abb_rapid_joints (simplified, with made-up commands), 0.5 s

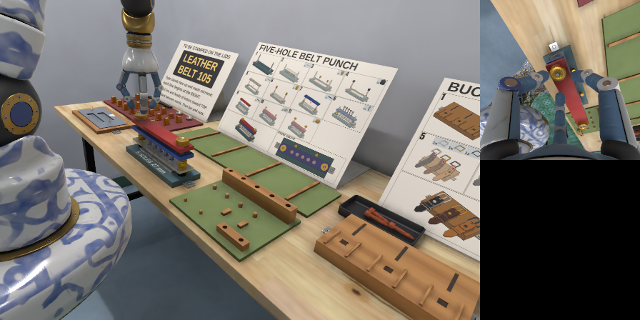R joints -32 22 9 105 -4 53 95, 403 281 137, 0 1 -100, 61 -80 0, 42, tips 0 -29 147, 25 14 147, -25 15 147. Torso joints 496. Base. Camera 29 -448 386, 66 61 -44, 71 -69 10
MoveAbsJ [-32.0,22.4,8.7,104.8,-3.9,52.6,95.1], v10, fine, tool0;
g_MoveTo 41.5;
Set_thumb [0.0,-28.6,146.7];
Set_index [24.9,14.5,146.7];
Set_middle [-24.9,14.5,146.9];
Set_torso [496.3];
Set_base [0.0,0.0,0.0];

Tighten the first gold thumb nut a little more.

MoveAbsJ [-13.8,14.1,16.8,114.5,-4.7,52.1,28.2], v200, fine, tool0;
g_MoveTo 42.0;
Set_thumb [0.0,-28.8,146.7];
Set_index [25.1,14.7,146.7];
Set_middle [-25.1,14.8,146.9];
Set_base [0.2,-0.1,0.0];
